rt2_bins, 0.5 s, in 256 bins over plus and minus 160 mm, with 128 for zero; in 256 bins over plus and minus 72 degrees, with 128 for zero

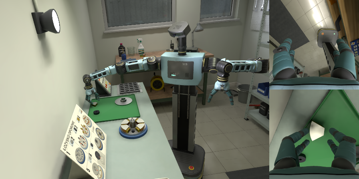R 309 -732 49, -8 3 -100, -93 35 8, 51, tips 18 -21 131, 19 47 131, -19 47 131, -19 -21 131. L 330 299 208, 0 0 -100, 0 -100 0, 112, tips 19 66 131, 19 -66 131, -19 -66 131, -19 66 131. Base. Camera 1500 289 783, -82 -41 -40, -41 91 -8

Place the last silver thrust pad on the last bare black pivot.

0 129 125 117 127 128 126 138 128 128 128 128 128 128 128 128 128 128 128 128 128 128 128 128 128 128 0 128 128 128 128 128 128 128 128 128 128 128 128 128 128 128
